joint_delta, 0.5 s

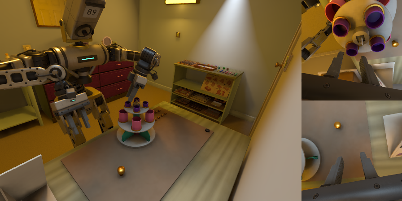R joints 87 68 -82 128 71 -82 -121, 428 -250 192, 42 1 -91, 3 -100 0, 37. L joints 87 20 -74 83 106 -93 -59, 435 -4 237, -23 -34 -91, 82 -57 1, 37. Torso joints 389. Base. Camera 883 -454 547, -52 72 -46, 79 61 6

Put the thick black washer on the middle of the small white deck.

R499500499500499501500500 L573495436391404417292500 B500500500
